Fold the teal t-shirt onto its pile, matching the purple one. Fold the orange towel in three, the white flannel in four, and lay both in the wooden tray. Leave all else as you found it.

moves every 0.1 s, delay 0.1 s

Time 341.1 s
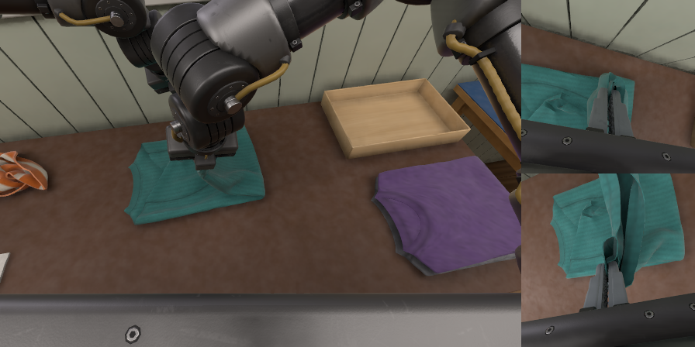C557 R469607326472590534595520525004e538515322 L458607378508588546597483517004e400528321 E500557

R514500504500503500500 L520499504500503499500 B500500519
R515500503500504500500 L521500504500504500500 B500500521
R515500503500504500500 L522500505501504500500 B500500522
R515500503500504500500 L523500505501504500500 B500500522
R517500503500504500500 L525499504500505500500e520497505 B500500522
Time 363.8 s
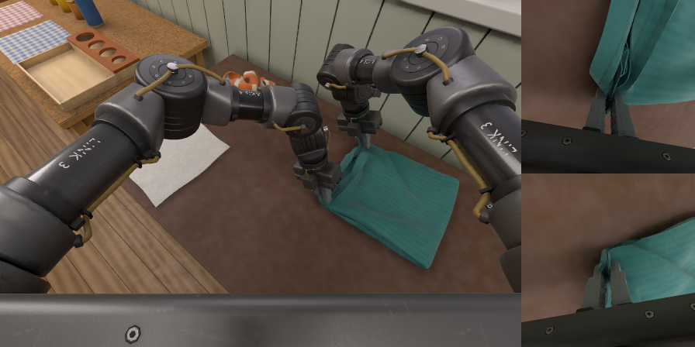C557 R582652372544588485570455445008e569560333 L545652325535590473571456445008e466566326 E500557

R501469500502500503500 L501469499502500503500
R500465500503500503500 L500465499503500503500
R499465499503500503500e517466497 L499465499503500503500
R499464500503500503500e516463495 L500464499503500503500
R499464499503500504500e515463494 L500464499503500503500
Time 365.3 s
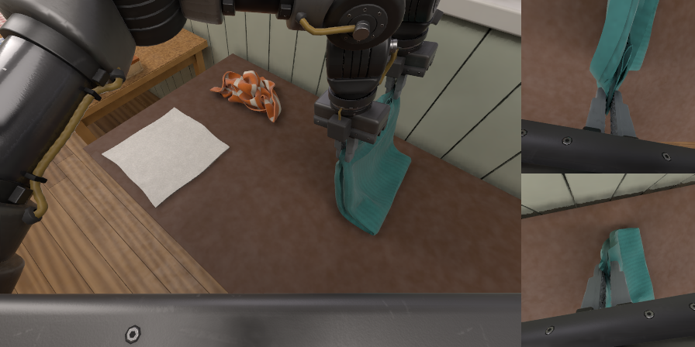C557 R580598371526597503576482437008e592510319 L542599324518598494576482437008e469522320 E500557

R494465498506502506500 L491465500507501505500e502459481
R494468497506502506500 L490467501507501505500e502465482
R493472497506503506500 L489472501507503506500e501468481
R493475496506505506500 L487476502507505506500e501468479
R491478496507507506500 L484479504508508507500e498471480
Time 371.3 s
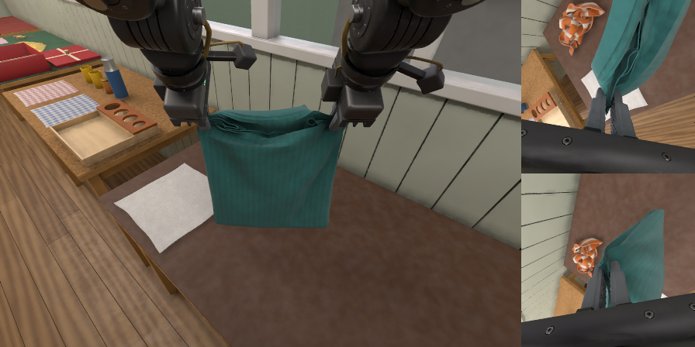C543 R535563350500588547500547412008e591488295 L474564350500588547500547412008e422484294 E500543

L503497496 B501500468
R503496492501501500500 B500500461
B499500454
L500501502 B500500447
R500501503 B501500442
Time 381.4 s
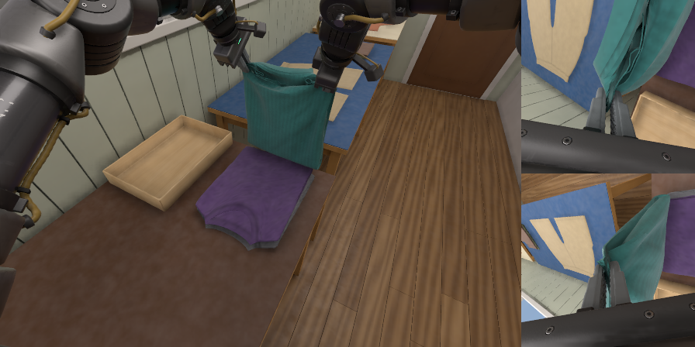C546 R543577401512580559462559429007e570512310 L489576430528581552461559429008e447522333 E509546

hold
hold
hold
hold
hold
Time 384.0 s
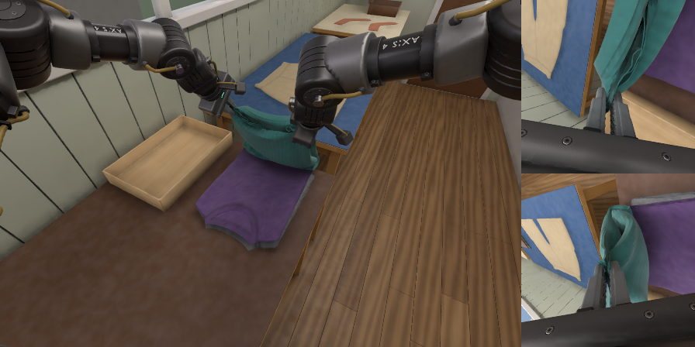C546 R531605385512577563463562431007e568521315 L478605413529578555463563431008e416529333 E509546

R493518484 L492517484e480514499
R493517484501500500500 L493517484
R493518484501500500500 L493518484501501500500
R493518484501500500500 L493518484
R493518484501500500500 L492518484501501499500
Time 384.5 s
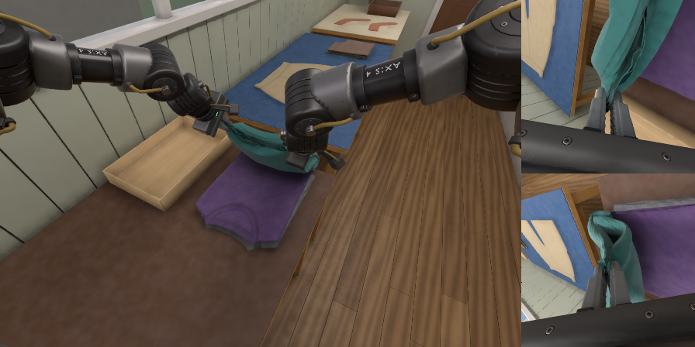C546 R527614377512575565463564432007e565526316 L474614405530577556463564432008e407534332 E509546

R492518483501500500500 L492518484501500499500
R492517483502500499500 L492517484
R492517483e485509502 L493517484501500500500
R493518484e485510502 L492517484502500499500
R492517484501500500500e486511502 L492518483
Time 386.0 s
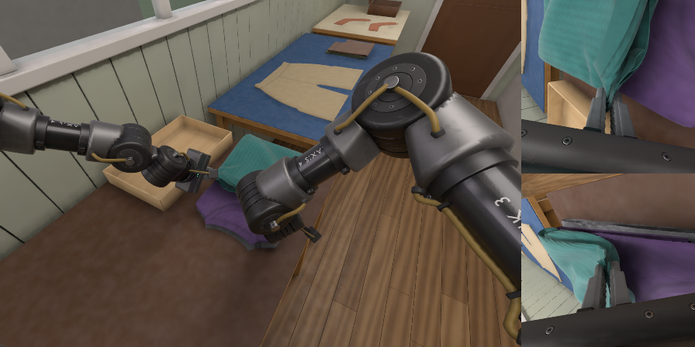C546 R516641352512571570466569436007e542545318 L462640381533573560466569436008e387555325 E509546

R497507493501500500500 L496507493
R499503496 L499503496501500500500
L500501498
R500500499
hold
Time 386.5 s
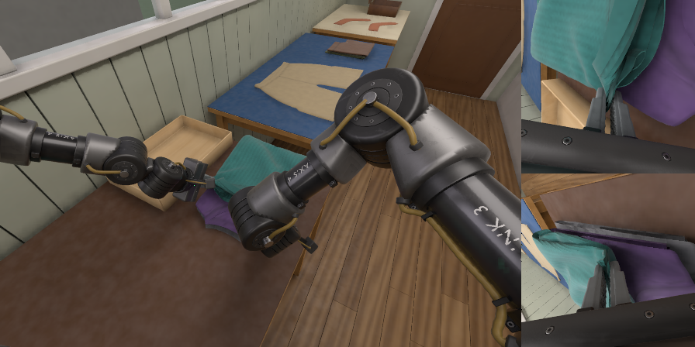C546 R514643349512570570466569437007e540547317 L461643378533572561466569437008e386557324 E509546

hold
R499503497500500501500 L499502497
R498505494499499502500 L498504494499501501500
R497506492498499502500 L497506492498501501500
R497506492498499502500 L497506492497500501500
R497507491499499503500 L497507492498500502500
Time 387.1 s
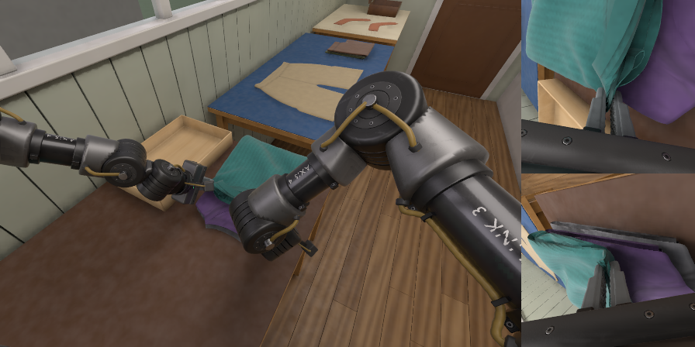C546 R513645347510572569465568435007e541549318 L460645376532573560465568435008e385557324 E509546

R497506492499499503500 L497506492498500502500
R498504495 L498504495
hold
L499502499
hold
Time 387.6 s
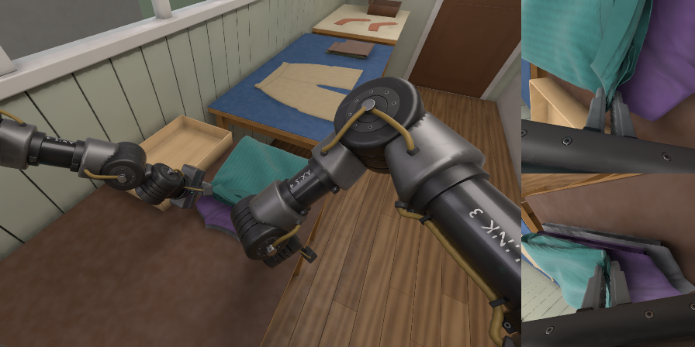C546 R513647345508572569464566434008e541550318 L459647374531575558465566434008e385558324 E509546

hold
L499501499499501501507
R499501498498500500504 L499501499499500501510
L499501499499500501500
R499501498498500501510 L500500499499500500497
L500500499499500500500
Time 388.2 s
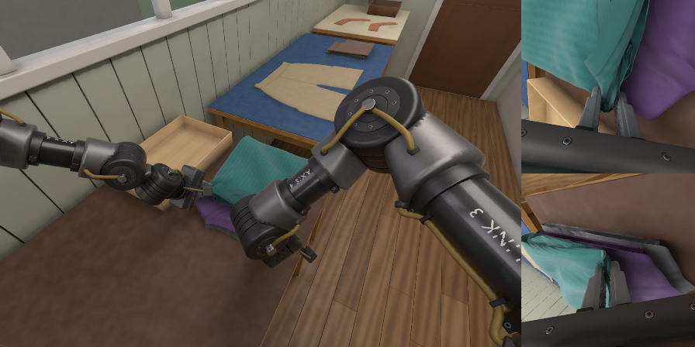C546 R512647345508573568464566434016e541550318 L459647373531576558464565433018e385557324 E509546

R499501498 L500499499499500501500
R498501495498500502500e501497500 L498500496498500501500
R495502490496499503500 L496501492497500502500
R493503486495499504500 L492503487495500503500e494501498
R491504483494499505500 L491503484494500503503e494501496
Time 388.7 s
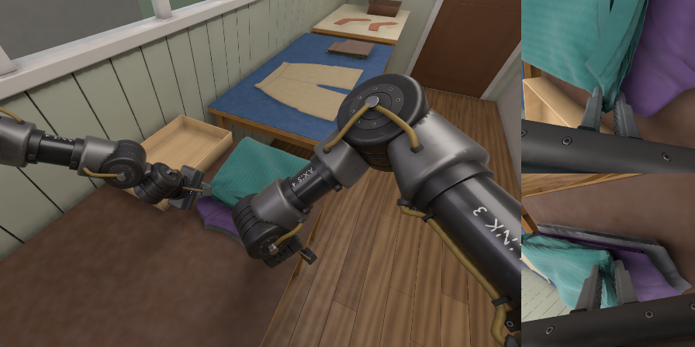C546 R511647343505575566463563432017e542549318 L458647371530578555463563431015e385556324 E509546

R490504482494499505500e510507503 L490503481493500504500
R489504481493499505500e514512504 L490502482493500504500
R489503480493499506500e514512504 L490502481493500504497
R490503479493499506500e510506502 L489502480492500504500
R489503480493498506500 L489501481492500505500e499496499
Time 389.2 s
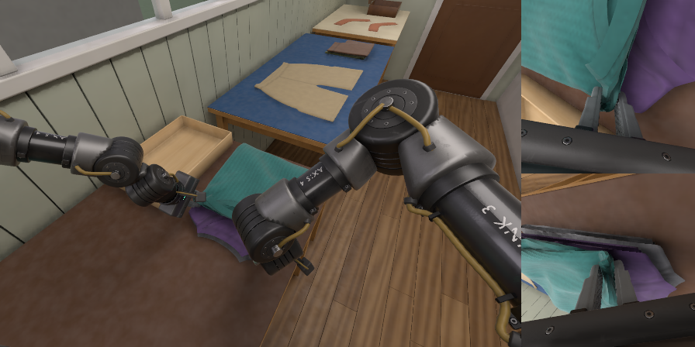C546 R506648333497582557459551425017e547552319 L453649362524586545459551424019e383554322 E509546

R489502481493498506500 L489500482492500504500e496501499
R491501484494499505500 L491499485494500504500e498499498
R493498487495499504500 L493498488495500503500
R495494490496499503500 L495493491496500502500
R496489492498500503497 L495489492497500502500
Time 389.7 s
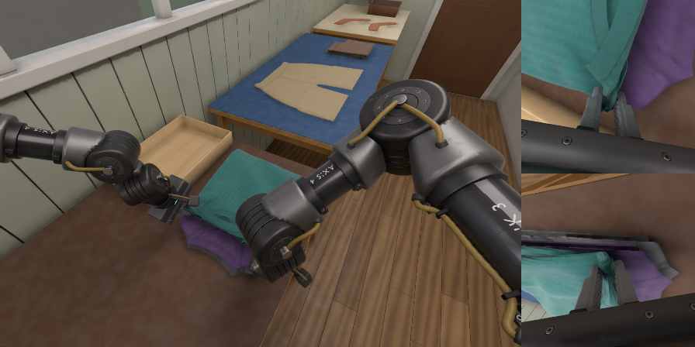C546 R502647325489587549457540419018e550551320 L448647354519592535457540419016e381552321 E509546

R496484493498500503496e500482499 L496484493497500502500
R497480494498499502490e501476498 L497481494
R498480496498499502503 L498480495498500501500
R499482497 L499481496498500501500
R499484499499500502500 L500484499498500501500
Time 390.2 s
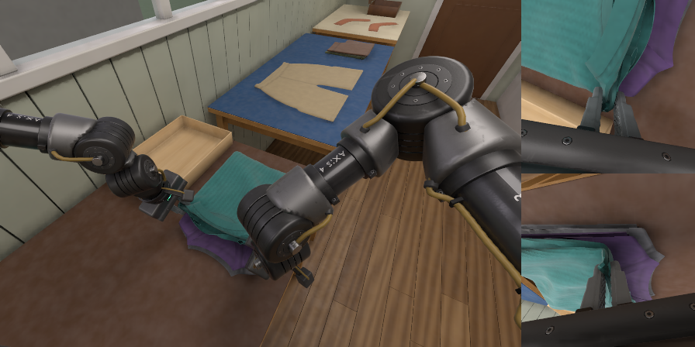C546 R500639322485588546456535418009e552543319 L447639351517593532456536418016e381545320 E509546

R499488499 L500489499
L500494500
R500498500
hold
hold
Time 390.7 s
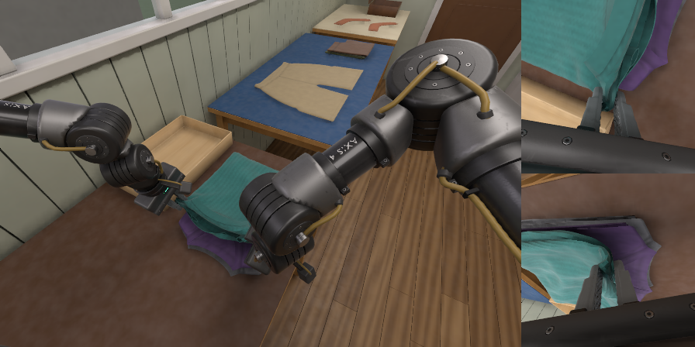C546 R500635322484588545455534417017e553540319 L447635350517594530456534417016e381543319 E509546

hold
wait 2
R501502500501500499500 L501502500501500500500
R501505501503500498500 L501505501503500499500
R502509502504500498500 L502509503504500498500
R502511503505500497500 L501511504505500497500
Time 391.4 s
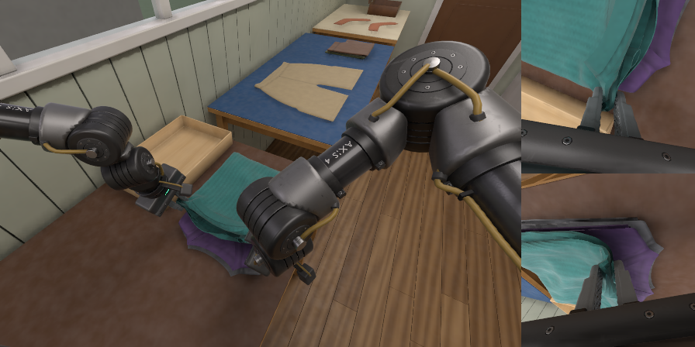C546 R500637322485586548456538419017e550542319 L447637351518593533456538419016e380545320 E509546

R502512504506500497500 L502511504506500496500
R502512504506500497500 L502511503506500496500
R502511503505500497500 L502511502505500497500
R502509503505500497500 L502509503505500498500
R501507502504500498500 L501507503504500498500
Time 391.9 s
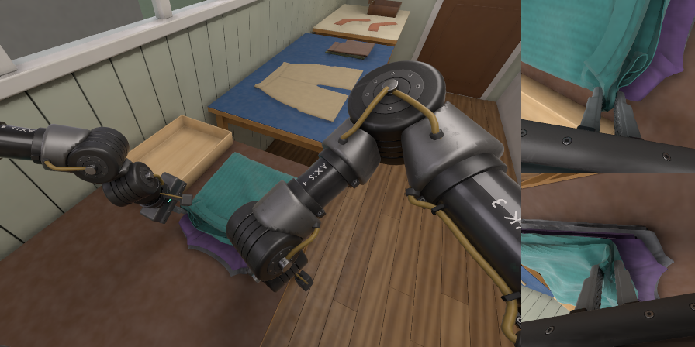C546 R501643324490582556458548422017e542547318 L448643353522588542458547423016e377552318 E509546

R501505501503500499510 L501505501503500498512
hold
hold
hold
R501499500500500500520 L500500500500500500519
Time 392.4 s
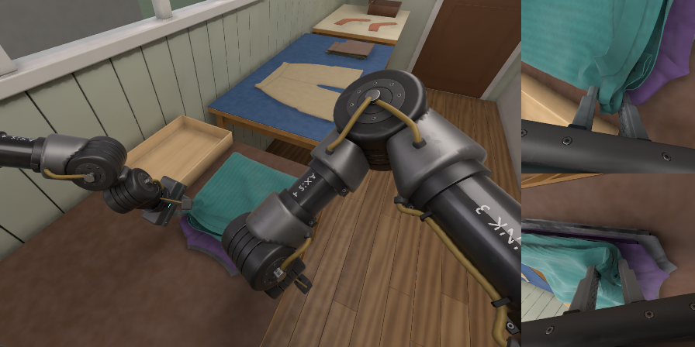C546 R502644324490581558459550424027e539548317 L448644353524587544459550424028e376555317 E509546

L500499500
R500499500
hold
R500500500500500500514 L500500500500500500515
hold
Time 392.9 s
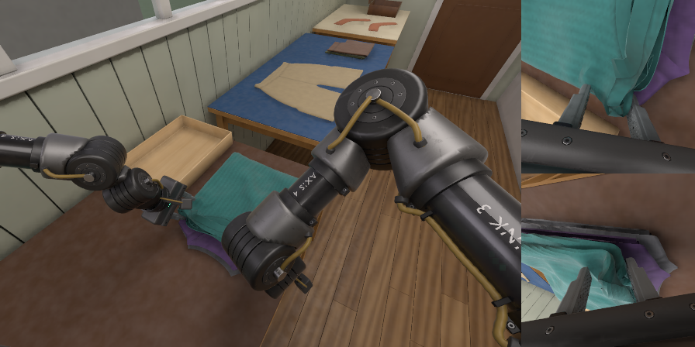C546 R502644325490581558459550424061e539548317 L448644353524586544459550424061e376554316 E509546

R500499500 L500499500
hold
R500499500500500500507 L501499500500500500506
hold
R500499499 L499499499
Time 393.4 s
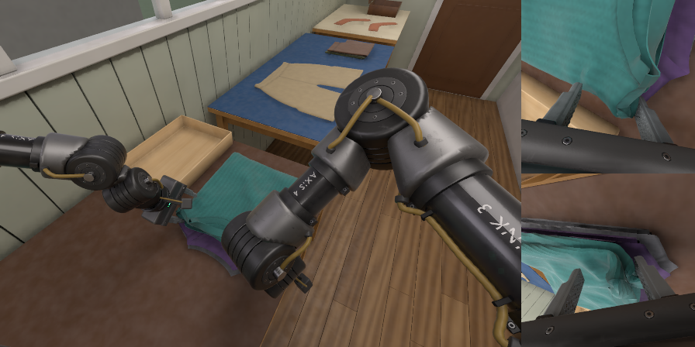C546 R502644325490581558459550424068e540547317 L448644353524587544459550424068e376554317 E509546

R497496493498500501500 L496496493498500502500
R493491486496500502500 L492491486496500503500
R490486481493500504500e501484498 L490485481493500504500
R489482480491500505497e508482500 L489482480491500505497e503474499
R492480486489501505500 L493480485489500506500
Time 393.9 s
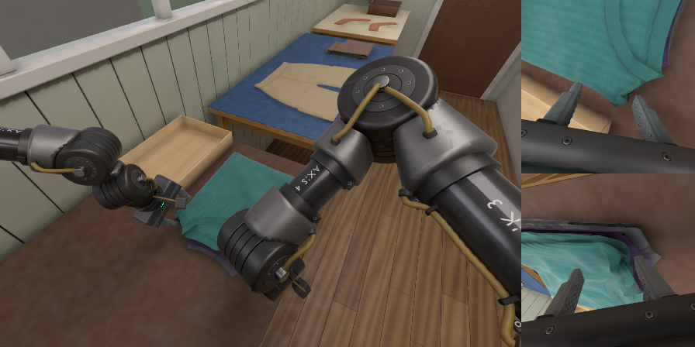C546 R498638318487585551457541420068e541542317 L445638347520591537457542420068e376547316 E509546

R497480492487501504494 L497480492488500507500
R500481497486501504500 L499480497488500507497
R500481498486500504496 L499480499488500507494
R499479499486500504500 L499479499487500507500
R499479500486500503500 L500479499487500507497
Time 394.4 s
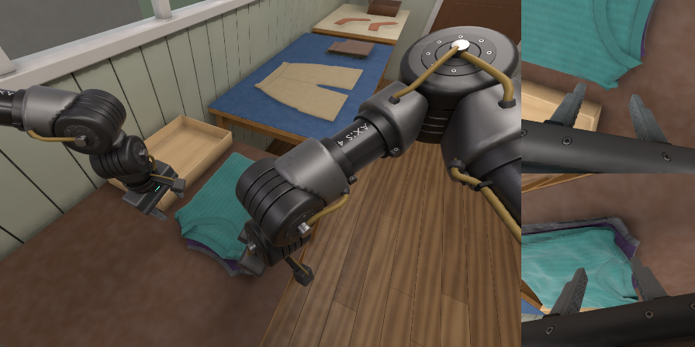C546 R497628315481594530454518413058e558536319 L443628344509598516453519414059e383535319 E509546

R500481501487501503500 L501481501489500507500
R501483502489501503496 L502483502490500506500
R501487502492500503500 L502487502492500504500
R500491502494500502500 L501491501495500503500
hold
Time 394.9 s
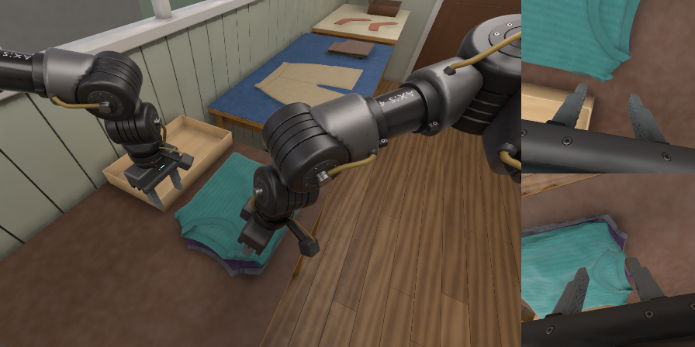C546 R497621316477596513453501412054e569534319 L444620345501600501452501412056e391528322 E509546

L499498500499500501500
R500500500 L499500500
hold
hold
L501500500
hold
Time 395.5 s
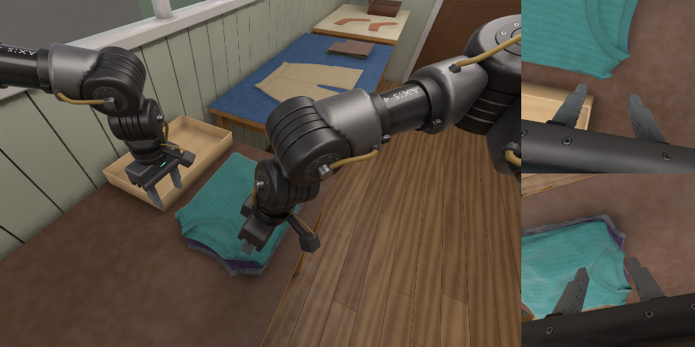C546 R497620316477597513453500412054e569534319 L444620345500600500452500412056e392527323 E509546

L501500500
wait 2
R495504493500500499494 L499504492501500499493e496499497
R489508487501500498482 L498508483502500499481
R482513480502500497500 L496514474503500498500
R479517477503500496471 L496518469504500498485
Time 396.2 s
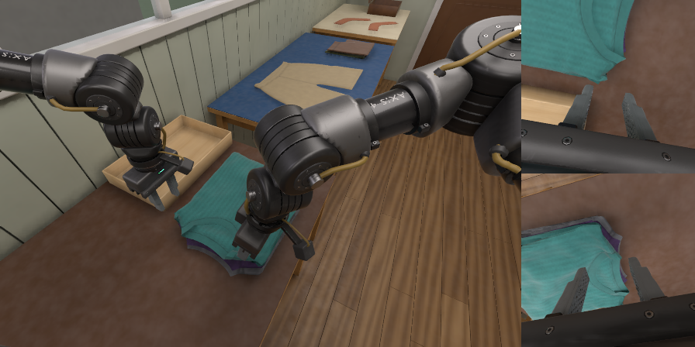C546 R493623312479597514452502412040e561535319 L443623339501600502452503412037e389528321 E509546

R480520477503500496500 L496521470504500498500
R483522480503500496487e456509495 L497522474504500498488
R488524485503500496500e463509495 L499524480503500497500
R492525490503500496496 L499525487503500497496
R496526495503500497500 L499527493503500498500
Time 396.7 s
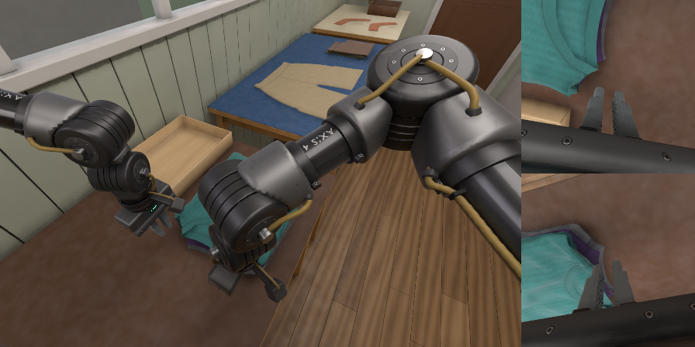C546 R485635303486597519453511412008e541540317 L442635327505599509453511413008e385538321 E509546

R499528498503500498500 L500528498503500499500
R501530501503500499500 L501530501503500499500
R501531501502500499492 L502532501503500499492e501525504
R501530500502500499500e494529500 L501531500502500499500
R501528500502500499500e499534501 L500528500502500499500
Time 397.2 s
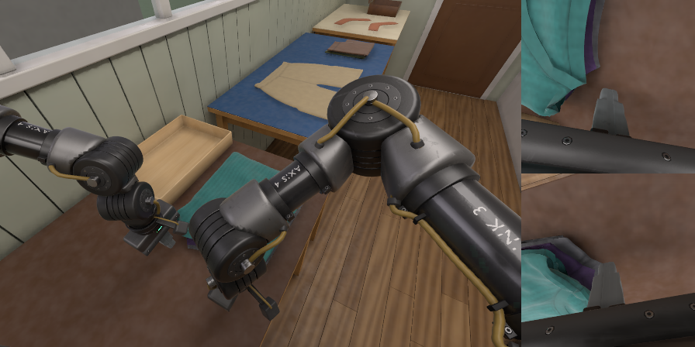C546 R485649302489597523453516413000e536552316 L442650327507599514453515413000e385550324 E509546

R501522500e500528500 L500521500e496523498
R501516501e500516500 L500515501501500499500e494518496
R502508503501500500500e502509500 L502508503
R504502506e505502501 L504502506
R506500510 L507500509
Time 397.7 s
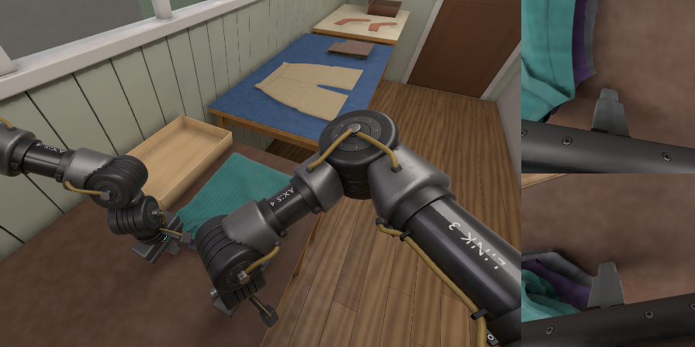C546 R486657304490596525453517413000e537561317 L443658328508599515453517413000e385558324 E509546

R508500513 L508500513
R508500514 L508500515
R508500515 L508499515
R508499514 L509499514
R508499514 L509499514
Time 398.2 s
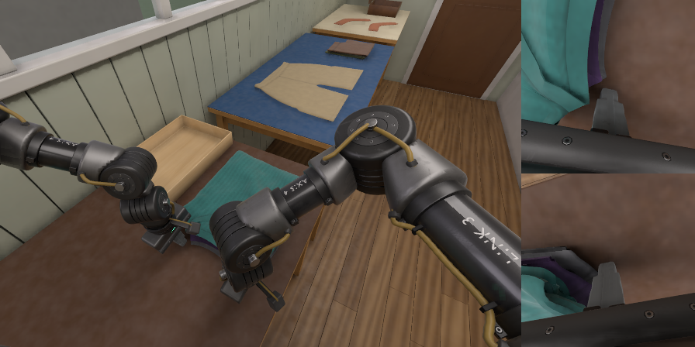C546 R490657311490596525453518413000e544560319 L447658335508599515453517413000e389557326 E509546

R507500513 L508500513
R507501512 L507500512
R506501509 L505500509
R504502506 L504500506
R502502504 L502500503
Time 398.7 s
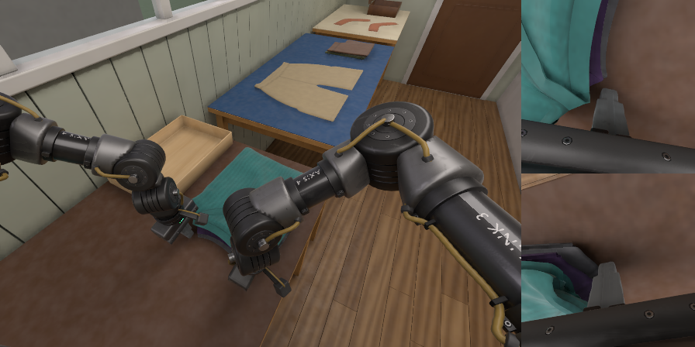C546 R493657316490596525453517413000e548560320 L450658340508599515453517413000e392557328 E509546

hold
hold
hold
R502501504 L502500503
R504501507 L504500506
R506501511 L506500510
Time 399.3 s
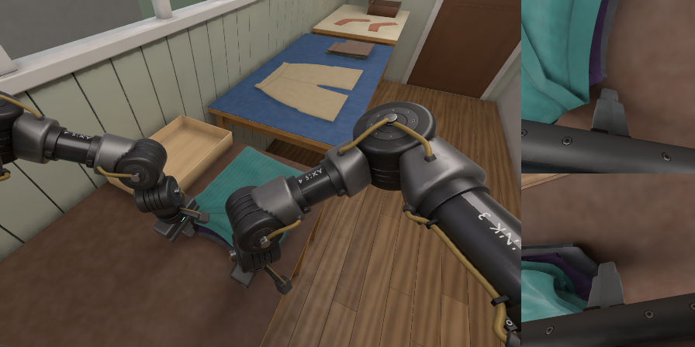C546 R493657318490596525453518413000e550560320 L451658342508598515453517413000e393557328 E509546

R507501513 L507500511
R508502513 L506500512
R507502512 L506500510
R506502509 L504500508
R504502508 L503500506
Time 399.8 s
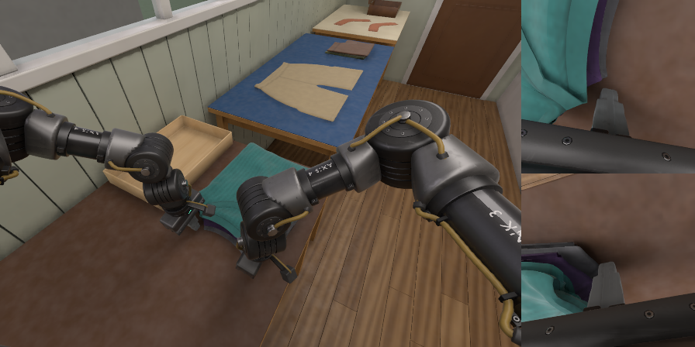C546 R496657323490596525453517413000e554559321 L453658347508599515453517413000e396557330 E509546

L502500504
hold
hold
hold
R496496494 L497494494
R493488487e488488499 L493486487e491488496
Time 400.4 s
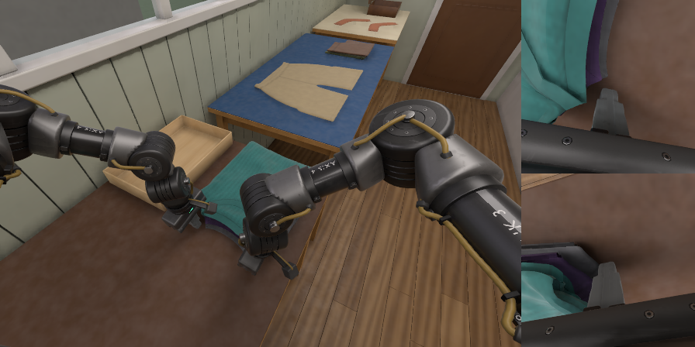C546 R497657324490596525453518413000e554559321 L453657347508599515453517413000e396557330 E509546

R489477481 L491476483e488479493
R489469481500500500510 L490470483500500500510
R492463485497500501509 L493463488498500501509
R496461493495500502514 L497460494495500503514
R499458497494500503500 L499457497494500504500
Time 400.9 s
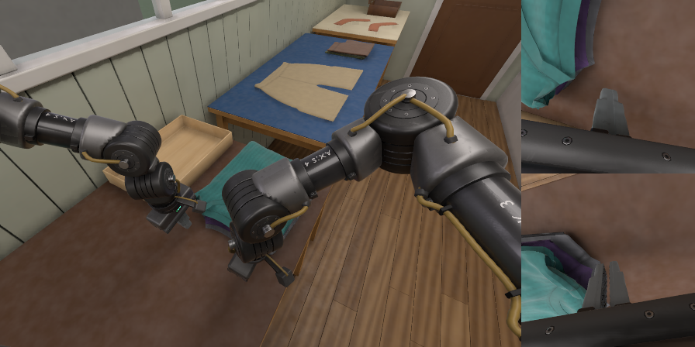C546 R493642316489597523453515413008e552547320 L450643341508599514453516413004e391544327 E509546

R500458497495500503511 L500458497494500504511
R501460498496500503500e516471497 L497462496495500503500
R503464498496500502505e516473496 L494466495496500502505
R510466500496500501500 L488470492497500502500
R518469502497500501504 L483473490497500502504
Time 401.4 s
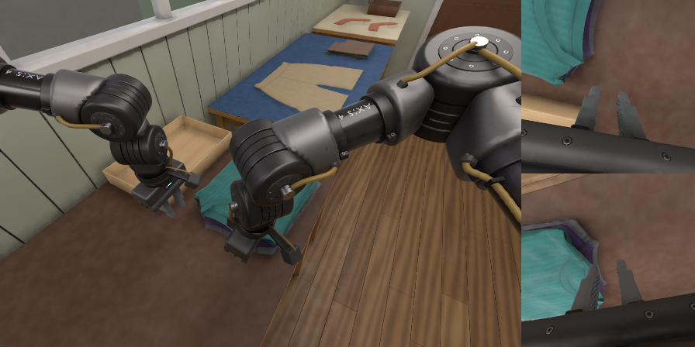C546 R493623315485598515452506412024e560533319 L447624338503600506452506412024e390531323 E509546

R528470504498500502500 L478475487497500501500
R533473504498500502503 L473478484497500501503e476485477
R535476504498500501500 L471482483e477481474
R533481504498500500500 L472486484498500502500e479483476
R527486504498500500500 L477491487
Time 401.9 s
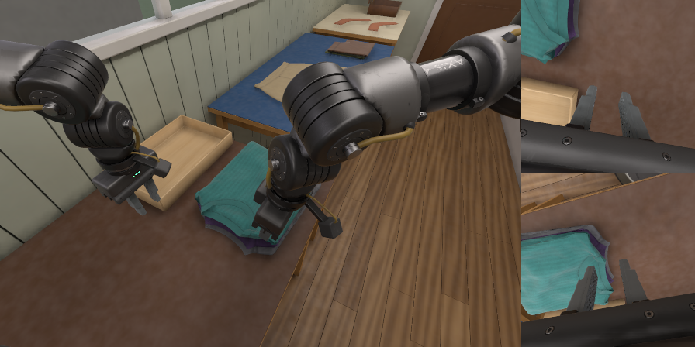C546 R508609317482598512452502412031e581525315 L435612331501600502452502412031e378523311 E509546

R519491504 L483494491
R510496502
R504499501500500500503 L497499499499500500503
hold
R500500500
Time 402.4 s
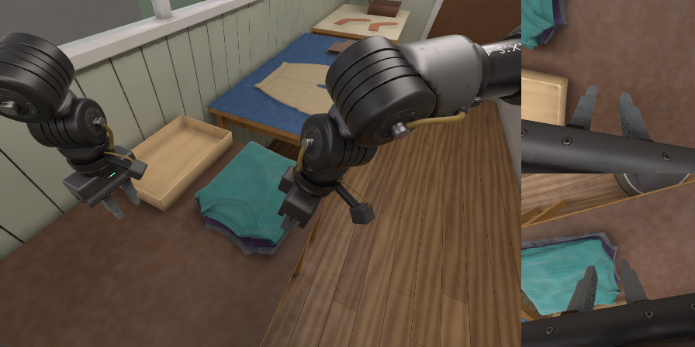C546 R515605318482598510452500412031e587524313 L429610327500600500452500412033e375523307 E509546

hold
hold
hold
B498500500
B492500500
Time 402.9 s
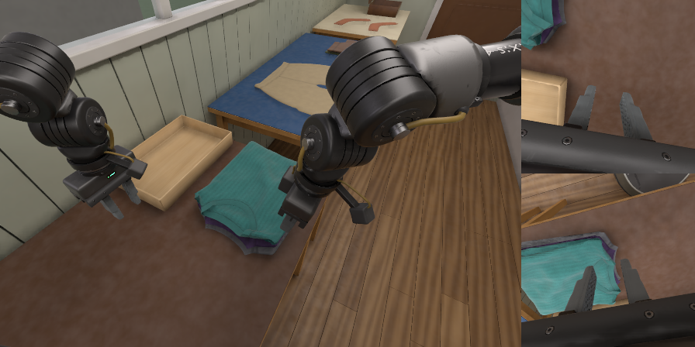C546 R515605318482598510452500412034e587524313 L429610327500600500452500412034e375523307 E509546

B483500500
B473500500
B465500500
B457500501
B450500501
